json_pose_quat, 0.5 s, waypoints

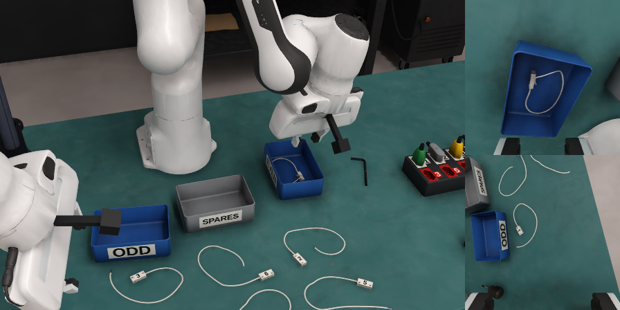R 494 38 255, -13 42 -90, 87 -39 -31, 80. L 273 571 130, -17 -12 -98, 3 -99 12, 36. Camera 1051 2 847, -70 35 -63, 44 90 1
{"right": {"position": [0.494, 0.038, 0.255], "rotation": [0.220, -0.832, -0.506, -0.055], "gripper": 0.080}, "left": {"position": [0.273, 0.571, 0.130], "rotation": [0.060, 0.995, 0.009, -0.085], "gripper": 0.036}}

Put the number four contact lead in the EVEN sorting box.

{"right": {"rotation": [0.219, -0.832, -0.506, -0.056]}, "left": {"position": [0.271, 0.574, 0.157], "rotation": [0.061, 0.994, 0.009, -0.085]}}
